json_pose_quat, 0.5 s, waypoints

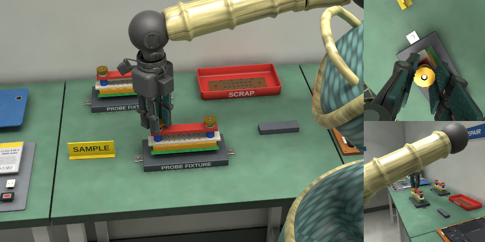R 710 -44 116, 0 -1 -100, 22 -98 1, 26. Camera -243 524 963, 66 -44 -61, -57 -82 -3
{"arm": {"position": [0.710, -0.044, 0.116], "rotation": [0.003, 0.994, 0.110, 0.000], "gripper": 0.026}}

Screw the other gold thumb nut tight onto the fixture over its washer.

{"arm": {"position": [0.709, -0.043, 0.116], "rotation": [0.002, 0.918, -0.398, -0.002], "gripper": 0.019}}
